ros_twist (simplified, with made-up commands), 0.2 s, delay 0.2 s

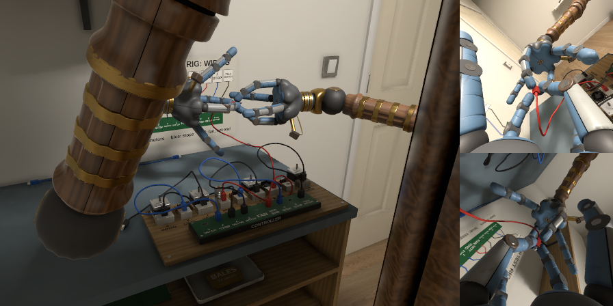R 625 -72 236, 33 94 0, 0 0 100, 5, tips 0 -12 178, 115 0 177, 0 13 178, -119 0 176. L 627 -46 237, -1 -99 -12, -100 1 0, 19, tips 0 19 179, 144 0 160, 0 -19 179, -145 0 158. Base. Camera -176 386 451, 82 -44 -37, -47 -88 1

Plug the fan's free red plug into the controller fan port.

right_twist: {linear: {x: 0.000, y: 0.000, z: 0.000}, angular: {x: 0.00, y: 0.00, z: 0.00}}
right_gripper: {position: 0.000}
right_thumb: {thumb_x: 0.000, thumb_y: 0.000, thumb_z: 0.000}
right_index: {index_x: 0.000, index_y: 0.000, index_z: 0.000}
right_middle: {middle_x: 0.000, middle_y: 0.000, middle_z: 0.000}
right_ring: {ring_x: 0.000, ring_y: 0.000, ring_z: 0.000}
left_twist: {linear: {x: 0.002, y: 0.000, z: 0.001}, angular: {x: 0.00, y: 0.00, z: 0.00}}
left_gripper: {position: 0.010}
left_thumb: {thumb_x: 0.000, thumb_y: -0.019, thumb_z: 0.000}
left_index: {index_x: 0.000, index_y: 0.000, index_z: 0.000}
left_middle: {middle_x: 0.000, middle_y: 0.026, middle_z: 0.000}
left_ring: {ring_x: 0.000, ring_y: 0.000, ring_z: 0.000}
cmd_vel: {linear: {x: 0.000, y: 0.000}, angular: {z: 0.00}}
